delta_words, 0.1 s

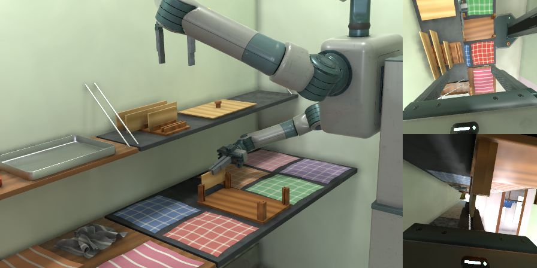R 22 695 1897, -63 22 -75, 77 0 -64, 5. L -96 208 1701, 1 100 0, 78 0 -63, 128. Base. Camera 816, -1 27 96, 100 4 0

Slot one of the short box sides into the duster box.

R down 8 tipaway 0 close 5 L right 0 B500500500
